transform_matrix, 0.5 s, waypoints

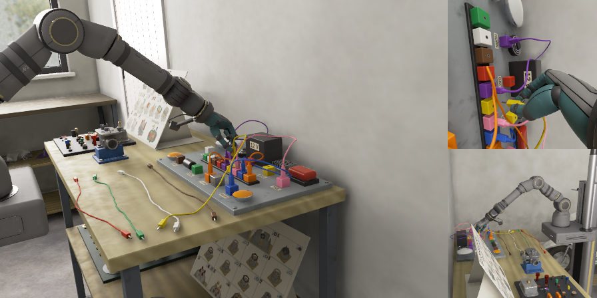R 667 8 84, 22 -48 -85, 91 41 0, 1, tips 14 29 104, 14 47 106, 5 37 54. Base. Camera 137 -942 378, 45 85 -26, 87 -48 -6
matrix: -0.351 0.910 0.220 0.667 0.773 0.414 -0.480 0.008 -0.528 0.002 -0.849 0.084; gripper: 0.001; thumb: 0.014 0.029 0.104; index: 0.014 0.047 0.106; middle: 0.005 0.037 0.054
base: 0.000 0.000 0.000

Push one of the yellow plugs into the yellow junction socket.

matrix: -0.313 0.908 0.280 0.659 0.768 0.415 -0.488 0.006 -0.559 0.062 -0.827 0.074; gripper: 0.000; thumb: 0.014 0.035 0.102; index: 0.015 0.039 0.103; middle: 0.005 0.037 0.055
